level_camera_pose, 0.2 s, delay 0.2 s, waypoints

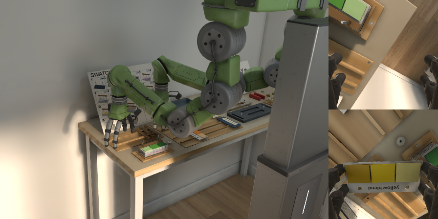R 7 622 1347, 0 100 0, -5 0 -100, 116, tips 18 -66 147, 18 66 147, -18 66 147, -18 -66 147. L -151 621 1174, 1 100 1, -39 1 -92, 126, tips 18 71 146, 18 -71 147, -18 -72 147, -18 72 147. Base. Camera 711, 2 39 92, 100 -4 0
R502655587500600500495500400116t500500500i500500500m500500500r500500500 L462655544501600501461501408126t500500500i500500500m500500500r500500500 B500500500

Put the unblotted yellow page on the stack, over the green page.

R498655571500600500454500411102t500504501i500492502m500491502r500510502 L449655535500600500485500401126t500501499i500500499
